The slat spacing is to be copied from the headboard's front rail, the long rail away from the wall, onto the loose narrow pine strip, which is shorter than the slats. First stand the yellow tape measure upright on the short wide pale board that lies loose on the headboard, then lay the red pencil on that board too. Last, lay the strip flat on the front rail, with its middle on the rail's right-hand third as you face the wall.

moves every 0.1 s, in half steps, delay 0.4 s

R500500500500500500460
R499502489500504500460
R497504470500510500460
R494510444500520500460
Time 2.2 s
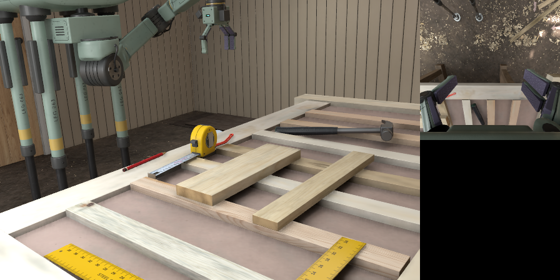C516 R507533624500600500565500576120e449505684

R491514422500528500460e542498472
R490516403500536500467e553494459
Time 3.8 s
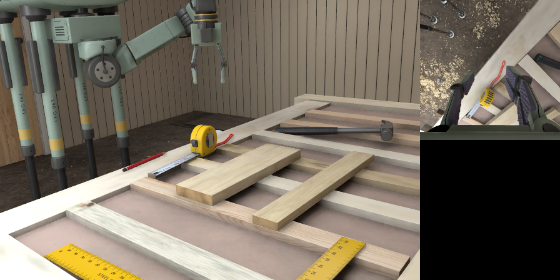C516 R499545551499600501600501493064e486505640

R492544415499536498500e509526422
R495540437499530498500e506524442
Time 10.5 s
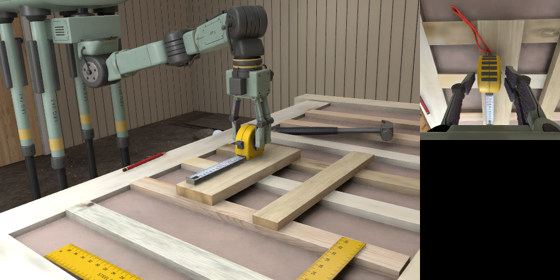C516 R521566483500600500575500434061e481523562

R397510532501496502500e541494573
R398524538501496502500e534498566
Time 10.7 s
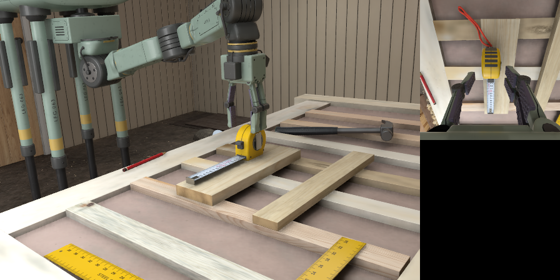C516 R518558481500600500575500434061e477519559

R394530543501496502500e529500560
R397532541499496503500e523504549
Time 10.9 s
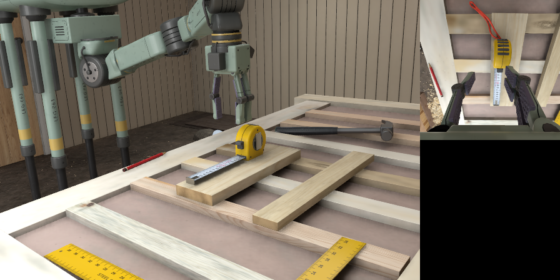C516 R508554482501600500576499435059e480516564

R394534540499496503500e519506538
R399538540502496503500e514510529
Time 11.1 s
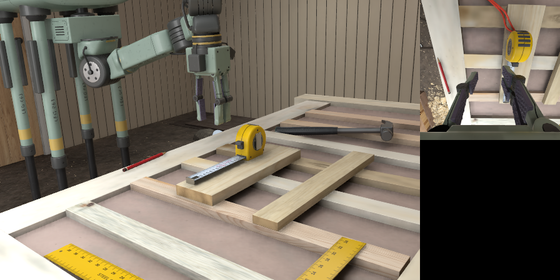C516 R498556486501600500577499436045e484515571

R404546537502496503500e512512521
R416558530501496502500e510516513
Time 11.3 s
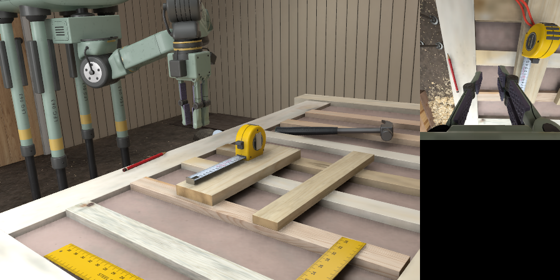C516 R487559490501600500578499437027e487515577

R431564524501496502500e509520509
R452560517
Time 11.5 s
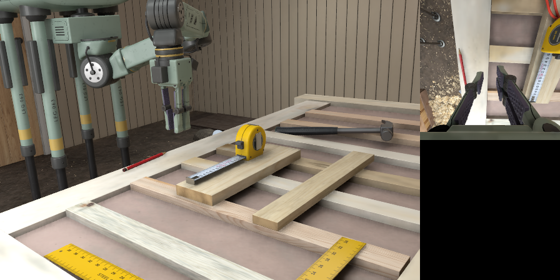C516 R477562494501600499579499438027e489515582

R473544508499498503500
R484528504499498503500
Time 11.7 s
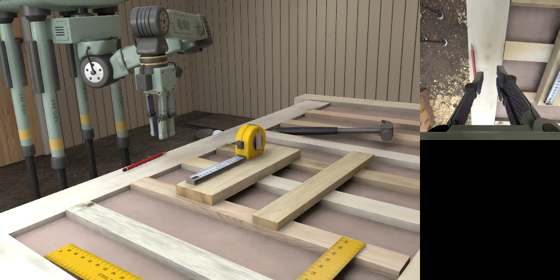C516 R467567498501600500580499440027e490516584

R493516504
R498508501
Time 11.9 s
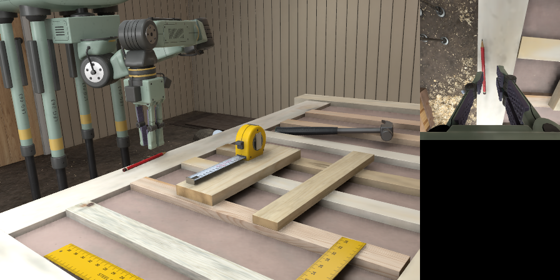C516 R461574500501600500580499441027e491518585

hold
hold
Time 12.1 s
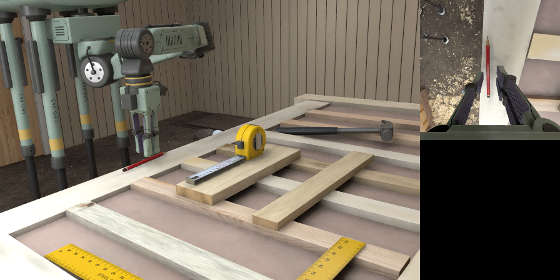C516 R459578500500600500581500441027e491520585

hold
R498502501
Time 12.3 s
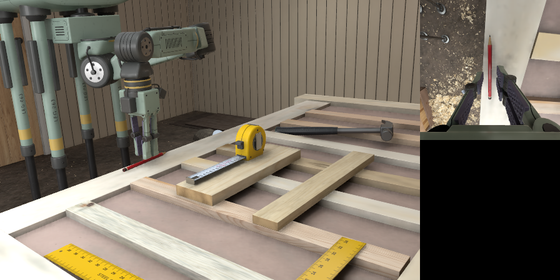C516 R458579501500600500581500441027e492521585

R498508501
R500512500
R500512500
R500512500
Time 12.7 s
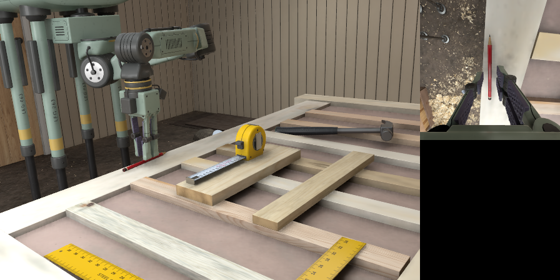C516 R458579501500600500581500441027e492521585

R498512501
R498512501
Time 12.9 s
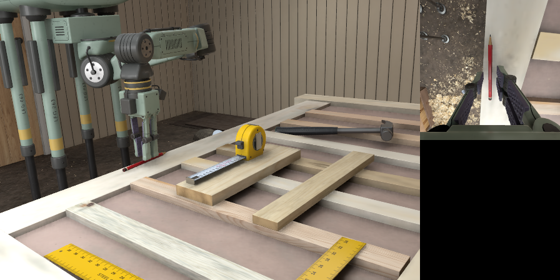C516 R458580501500600500581500441027e492521585

R500512500
R500512500
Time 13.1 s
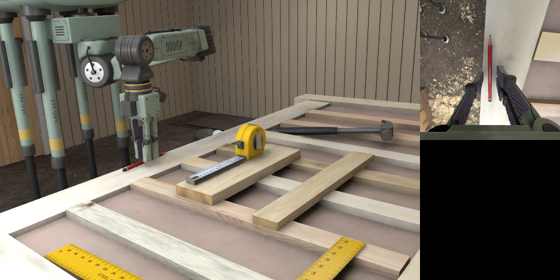C516 R458581501500600500581500441027e492522585

R500500500
hold
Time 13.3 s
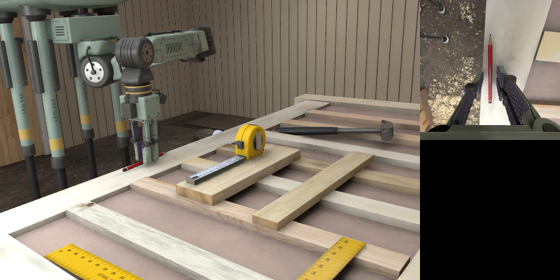C516 R458582501500600500581500441027e492523585

hold
hold
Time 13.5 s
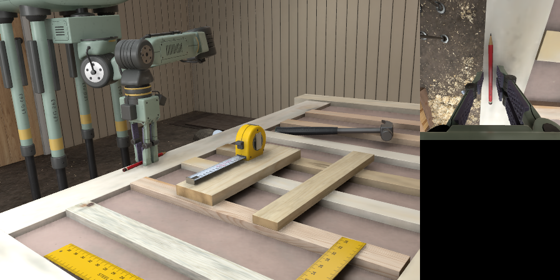C516 R458583501500600500581500441026e492523584

hold
hold
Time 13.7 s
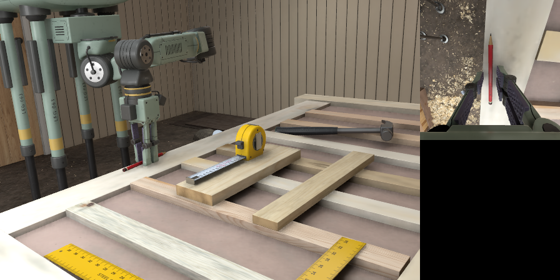C516 R458583501500600500581500441026e492523584

R500500500500500500474
hold
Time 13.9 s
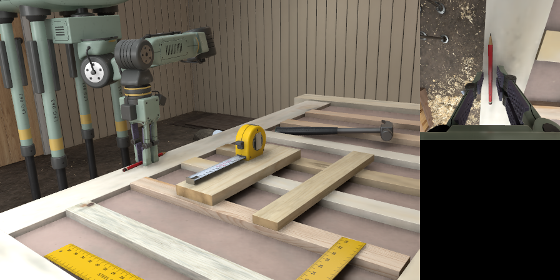C516 R458583501500600500581500441027e492523584

hold
hold
hold
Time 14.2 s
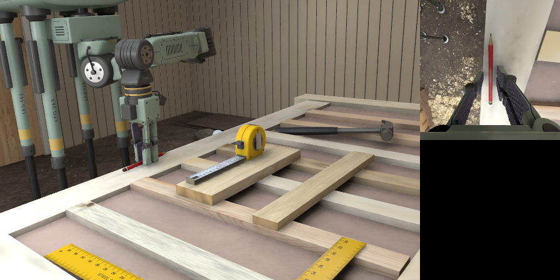C516 R458583501500600500581500441027e492523584

hold
hold
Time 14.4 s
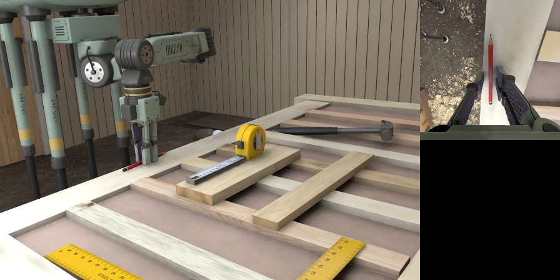C516 R458583501500600500581500441020e492523584

hold
hold
